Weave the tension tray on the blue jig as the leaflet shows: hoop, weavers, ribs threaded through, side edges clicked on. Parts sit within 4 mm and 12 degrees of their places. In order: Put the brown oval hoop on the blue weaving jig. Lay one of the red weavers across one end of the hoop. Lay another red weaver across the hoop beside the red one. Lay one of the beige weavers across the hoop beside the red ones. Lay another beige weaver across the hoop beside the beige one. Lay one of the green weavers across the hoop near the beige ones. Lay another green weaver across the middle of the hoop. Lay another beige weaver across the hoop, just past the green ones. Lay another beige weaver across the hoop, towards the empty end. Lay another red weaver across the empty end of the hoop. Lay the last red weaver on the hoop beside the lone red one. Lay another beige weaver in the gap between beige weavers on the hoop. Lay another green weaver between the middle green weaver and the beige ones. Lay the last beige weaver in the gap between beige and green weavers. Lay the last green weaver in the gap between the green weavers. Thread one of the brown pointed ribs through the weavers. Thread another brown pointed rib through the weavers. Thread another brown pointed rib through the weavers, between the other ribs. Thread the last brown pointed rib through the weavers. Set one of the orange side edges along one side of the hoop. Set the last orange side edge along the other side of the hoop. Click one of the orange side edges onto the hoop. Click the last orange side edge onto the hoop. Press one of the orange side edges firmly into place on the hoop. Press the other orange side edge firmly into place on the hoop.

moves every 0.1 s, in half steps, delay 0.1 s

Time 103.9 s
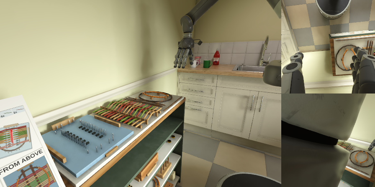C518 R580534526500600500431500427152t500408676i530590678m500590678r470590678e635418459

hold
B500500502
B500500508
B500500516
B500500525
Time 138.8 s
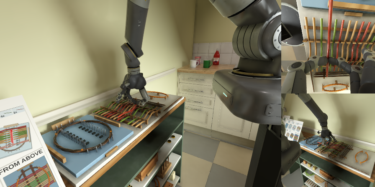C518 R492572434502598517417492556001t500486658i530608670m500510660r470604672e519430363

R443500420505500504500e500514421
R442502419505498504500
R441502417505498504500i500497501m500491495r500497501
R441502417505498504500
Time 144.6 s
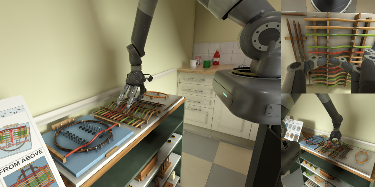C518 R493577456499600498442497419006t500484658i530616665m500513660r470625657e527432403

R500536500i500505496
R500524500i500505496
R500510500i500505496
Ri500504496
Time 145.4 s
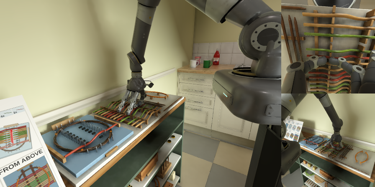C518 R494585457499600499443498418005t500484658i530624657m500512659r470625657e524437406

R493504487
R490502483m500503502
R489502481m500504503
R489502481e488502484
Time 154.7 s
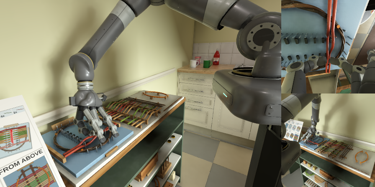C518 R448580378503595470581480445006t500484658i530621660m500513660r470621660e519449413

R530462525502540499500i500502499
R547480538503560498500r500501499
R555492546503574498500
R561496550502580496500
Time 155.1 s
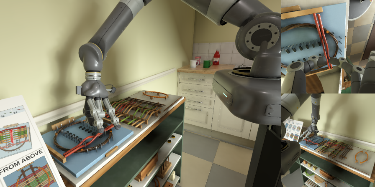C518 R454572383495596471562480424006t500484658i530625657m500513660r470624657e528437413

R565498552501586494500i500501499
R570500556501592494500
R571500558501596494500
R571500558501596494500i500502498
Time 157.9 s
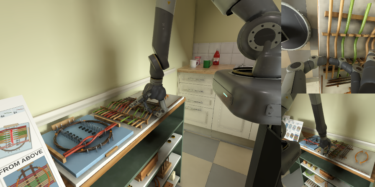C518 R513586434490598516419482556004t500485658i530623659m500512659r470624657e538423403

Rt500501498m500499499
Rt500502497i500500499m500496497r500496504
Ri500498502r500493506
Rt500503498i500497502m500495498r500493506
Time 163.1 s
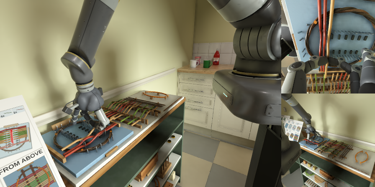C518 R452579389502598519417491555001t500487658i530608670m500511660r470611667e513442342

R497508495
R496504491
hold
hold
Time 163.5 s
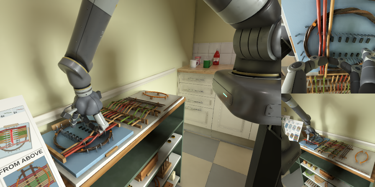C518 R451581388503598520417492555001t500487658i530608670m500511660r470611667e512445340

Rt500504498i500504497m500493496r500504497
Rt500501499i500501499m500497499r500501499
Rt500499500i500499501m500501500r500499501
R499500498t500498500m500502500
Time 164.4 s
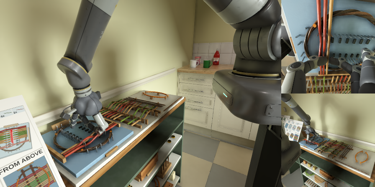C518 R451581388503598520417492555004t500485658i530607670m500513660r470611667e512445340

R501486502
R502472503i500505496r500504497
R510460507i500511492r500508494
R520458518500500503500i500513491r500510492
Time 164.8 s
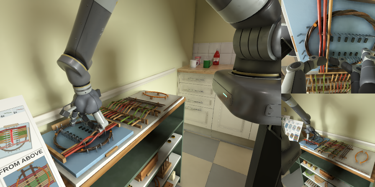C518 R451578388503598520417491555005t500484658i530608670m500513660r470612667e513443340

R534470530i500511491m500501500r500509493
R550486543500500503500i500506494r500506495
R559496551499500506500i500505496
R564498555499500506500i500503497
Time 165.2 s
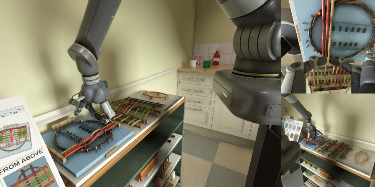C518 R457572393502598520417490555005t500484658i530620661m500513660r470622659e518435344

R572498562499500506500i500503497r500501499
R578500567499500506500i500505496
R583500571499500506500i500503497
R582500569499500506500
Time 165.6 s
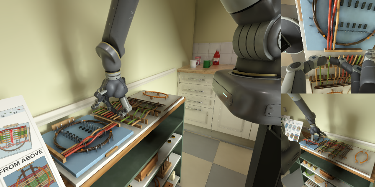C518 R474572408496598519417486555006t500484658i530619662m500514660r470624657e524426355

R582500569499500506500i500505496
R582500569499500506500i500503497e538472576
R581500568497500507500e538478574
R577500566497500507500i500505496e540482572
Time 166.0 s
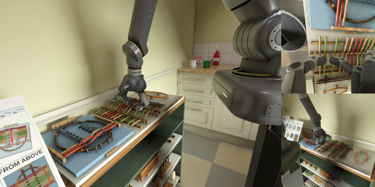C518 R490572421492598519418483554006t500484658i530619662m500514660r470624657e532419372

R560510553i500503497e529492568
R545524539500500503500e516504567
R533536528500500503500i500505496e511512571
R519546516i500504497
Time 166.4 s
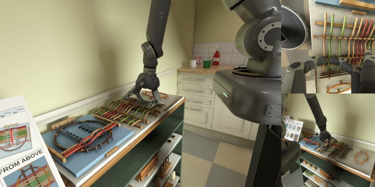C518 R506574435487598517419480555006t500484658i530617663m500514660r470624657e538417388

R507552507
R500546500i500505496
R499532498i500504496
R499514498
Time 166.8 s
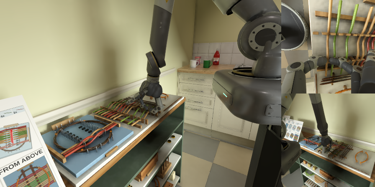C518 R509585437487598517419480555006t500484658i530621660m500514660r470624657e538423402

R500504500i500504497
hold
Ri500503497
hold
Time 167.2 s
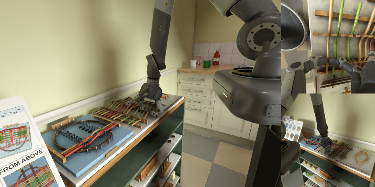C518 R509587437487598517419479555005t500484658i530624658m500513659r470624657e538425405

Rm500501501
hold
Rm500501502
Rt500505500m500496501
hold
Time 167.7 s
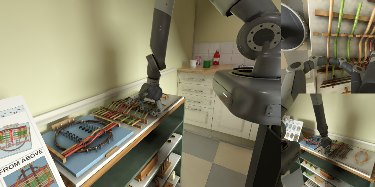C518 R509587437487598517419479555005t500484658i530625657m500513660r470624657e538424405

Rt500505500m500499500
Rt500500499m500498499
Rt500501498i500495504m500494497r500496504
Rt500501498i500493506r500494505
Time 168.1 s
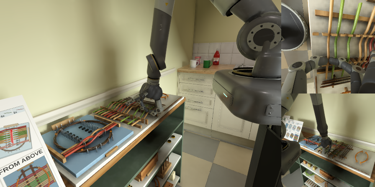C518 R509586437487598517419479555002t500487658i530625657m500512660r470624657e538424405

Rt500503498i500492506r500493506
Ri500493506r500493506
Ri500493505r500493505
Ri500494505r500496503
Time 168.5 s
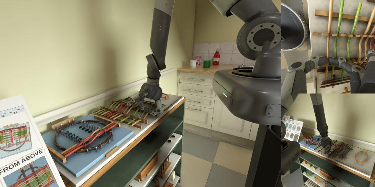C518 R509587437487598517419479555001t500487658i530616664m500511660r470618663e538424405

R500498500
R500490500i500497502r500497501
R500478500i500501499r500497502
R500462500i500500499m500495497r500495503
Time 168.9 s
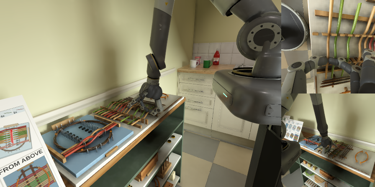C518 R508586437487598517419479555001t500487658i530611668m500511660r470612667e538424404

R498450497500496500500t500504498i500497502m500494497r500494504
R487444489500484500500i500494504m500493496r500493504
R475446479502466499500t500505497i500492505m500492496r500493504
R459464463502442499500r500493504
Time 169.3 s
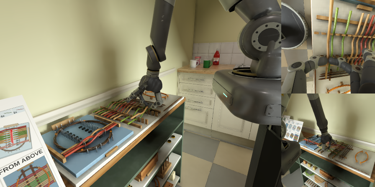C518 R507575436485598516416479550001t500487658i530608670m500511660r470606671e541417393

R445486451502424499500i500495503r500493503
R435498448500414500500i500495502r500494503
R432500446500410500500
R432500443500408500500i500496502r500497501e493512527
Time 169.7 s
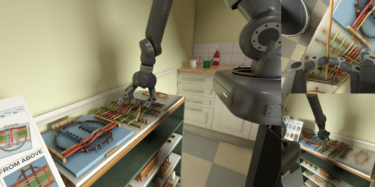C518 R498571427480598510402479508001t500487658i530602673m500511660r470598675e545415392

R431500441500406500500i500496502e485516528
R429502442500408503500e482522530
R430502444500408503500e478526531
R430500444498408501500e471530528
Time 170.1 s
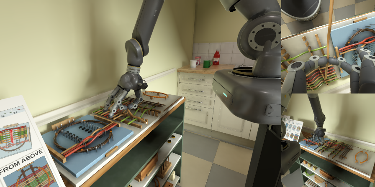C518 R481571413479598494427480435001t500487658i530596676m500511660r470594676e542418398

R429500442498408501500
R431502441498408501500
R431502441500408503500
R429500442500410503500
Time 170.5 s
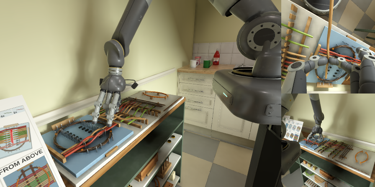C518 R467571401487598482479480404001t500487658i530595676m500511660r470594676e534426403

R429500442498410501500
R431502441498410501500
R436504445500416503500
R449516456500432503500e447554481
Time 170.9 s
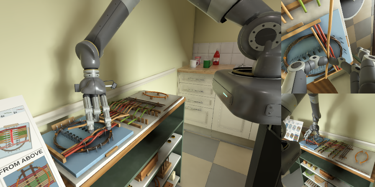C518 R450571387503597477554479418001t500487658i530595676m500511660r470594676e522438404

R462528468498452501500
R480532482498474501500
R494526495
R502514499501500502500
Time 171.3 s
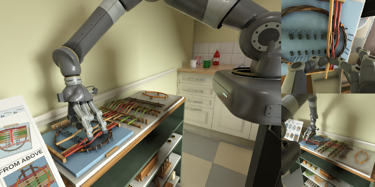C518 R442576380511597479581479446001t500487658i530595676m500511660r470594676e512449401

hold
hold
R501500502500500500500
hold
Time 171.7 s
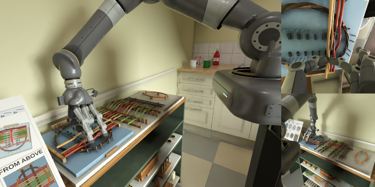C518 R442578379511597479581479446001t500487658i530595676m500511660r470594676e512450401

hold
hold
R500510500497500502500
R500520500495500503500
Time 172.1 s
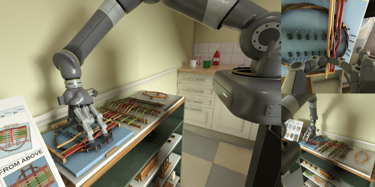C518 R442578380511597479582480446001t500487658i530595676m500511660r470594676e512450401

R502520503
R503514505497500502500
R505508507
R504504509
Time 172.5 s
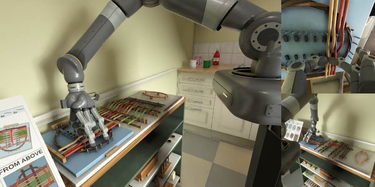C518 R443582380509597476582479447001t500487658i530595676m500511660r470594676e512452404

hold
hold
R503500505
hold
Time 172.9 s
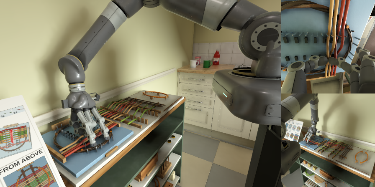C518 R443583381509597476582479447001t500487658i530595676m500511660r470594676e512452405

R500500500
hold
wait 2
Rm500493496
Rt500502499m500497499
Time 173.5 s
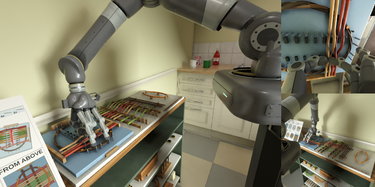C518 R443583381509597476582479447001t500487658i530595676m500511660r470594676e512452405

Rt500499500m500501500
Rt500498500m500502500
hold
Ri500510495m500502500r500510495
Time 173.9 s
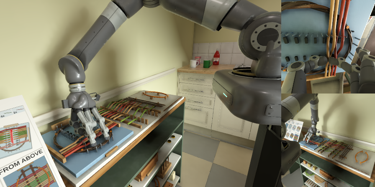C518 R443583381509597476582479446002t500486658i530595676m500511660r470594676e512452405

Ri500517491r500520489
Ri500522486
R500498500r500515490
R501488502i500512490r500512492
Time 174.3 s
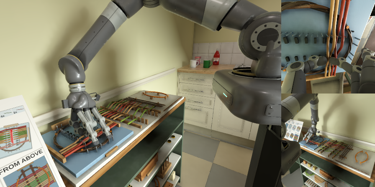C518 R443583381509597476582479446005t500485658i530611668m500513660r470611667e512452405

R502476503i500508494r500510493
R506462508500506500500i500506495r500506495
R511452512500516500500r500502498
R526460523502536499500r500502498
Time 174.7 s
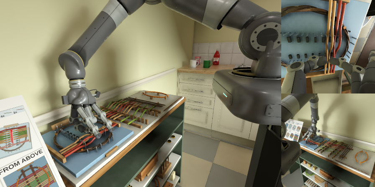C518 R443578382508597476581480445005t500485658i530624658m500513660r470623658e514449405

R541476537500558497500r500505496
R552490549500572497500
R556498554500580497500r500502498
R560500556499586498500
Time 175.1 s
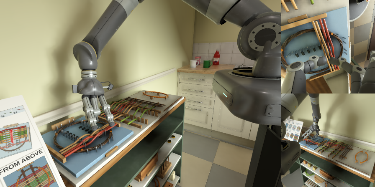C518 R451572389499597476552480417005t500485658i530625657m500513660r470624657e524437406

R563500561499592498500
R567500563500596497500
R567500563500596497500e537456473
R566498561500596497500
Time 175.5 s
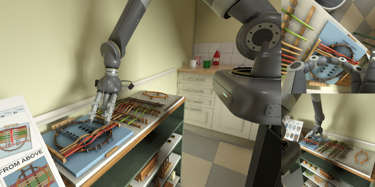C518 R463572401487597480495479402005t500485658i530625657m500513660r470624657e535427406

R566498561499596496500
R567500563498596497500
R564500562499596498500
R564500562499594498500
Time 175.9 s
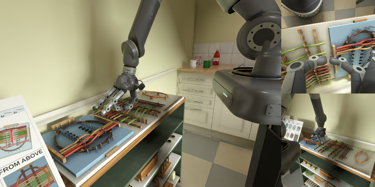C518 R479572417477597495423479439005t500485658i530625657m500513660r470624657e542420400

R563500561499594498500
R563500561499596498500
R563502561499594498500
R555516552499582498500
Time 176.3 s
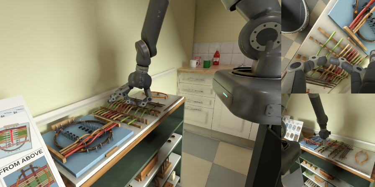C518 R492572429479597508402479498005t500485658i530625657m500513660r470624657e543417394

R543536543500566500500
R526552526502540499500
R510558510500514497500
R500550500
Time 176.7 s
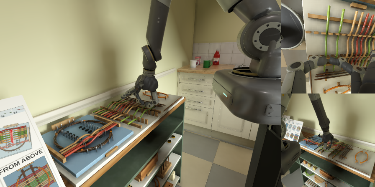C518 R504578440486598517419479554005t500485658i530625657m500513660r470624657e537421395

R499536498
R500520497
hold
hold
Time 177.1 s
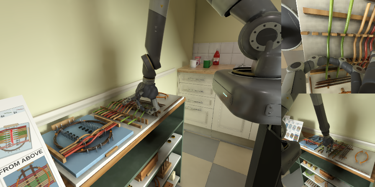C518 R504587441487598517419480555005t500485658i530625657m500513660r470624657e533426402

hold
hold
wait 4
Rt500505500m500495500
hold
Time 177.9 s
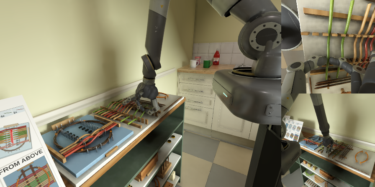C518 R504587440487598517419480554005t500485658i530625657m500513660r470624657e534426402

Rm500500499
Rt500500499i500499501m500497498
Rt500501498i500494505m500494496r500495504
Ri500493506r500493506
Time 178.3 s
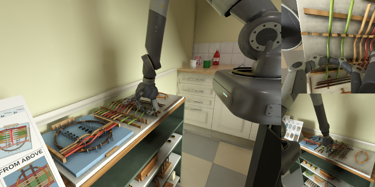C518 R504587440487598517419480554002t500487658i530624657m500513660r470624657e534426402

Ri500492506r500492506
Rt500502499i500492506r500492506
Ri500492505m500496499r500493505
Rt500503498i500494505m500495498r500493505
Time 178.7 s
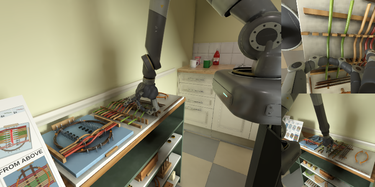C518 R504587440487598517419480554001t500487657i530614665m500511659r470615665e534426402

R499498498i500494504m500494498r500493505
R499486498i500493505m500494497r500493504
R500472500t500504498m500493497r500494504
R500460500t500505497i500494503m500492496r500494503
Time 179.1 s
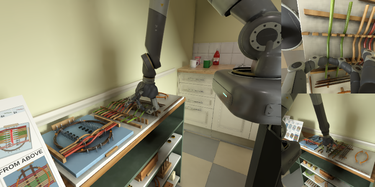C518 R504585440487598517419480554001t500487658i530607671m500511660r470606671e534425401

R495450496500496500500i500495502r500493503e513472449
R485444489500480500500i500495502r500495503e520468446
R473448475500460500500i500494503r500495503e526472461
R455468461502438499500
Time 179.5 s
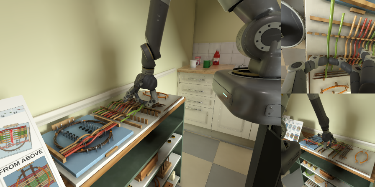C518 R501573438485598516413479545001t500487658i530600674m500511660r470599674e537419391

R441488452502422499500
R435498448500414500500
R433500445500408500500
R432502443501406502500i500498501
